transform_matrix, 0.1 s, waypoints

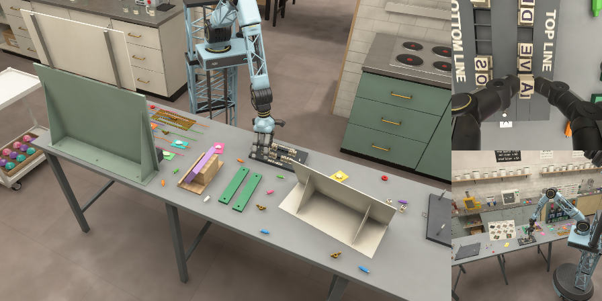R 743 47 72, 21 9 -97, 69 -72 8, 12, tips 0 -19 176, 30 95 176, 0 16 178, -30 103 173. Base. Camera 1905 -542 1192, -71 23 -66, 31 95 -1
matrix: 0.692 0.692 0.207 0.743 0.692 -0.717 0.086 0.047 0.208 0.084 -0.974 0.072; gripper: 0.012; thumb: 0.000 -0.019 0.176; index: 0.030 0.095 0.176; middle: 0.000 0.016 0.178; ring: -0.030 0.103 0.173
base: 0.000 0.000 0.000

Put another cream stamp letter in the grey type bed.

matrix: 0.699 0.684 0.209 0.743 0.684 -0.724 0.085 0.047 0.209 0.084 -0.974 0.061; gripper: 0.000; thumb: 0.000 -0.011 0.173; middle: 0.000 0.005 0.174; ring: -0.030 0.108 0.170
